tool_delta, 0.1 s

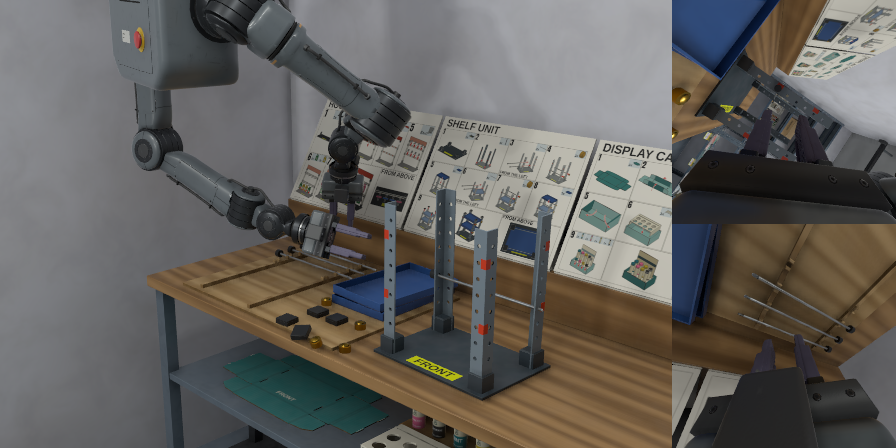R 8 616 2085, -3 97 23, -99 -6 11, 30. L 49 588 1814, 90 14 -41, 28 -91 30, 34. Base. Camera 754, 0 28 96, 100 1 0

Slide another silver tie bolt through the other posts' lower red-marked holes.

R500499499 L500500501500500500500 B477494551
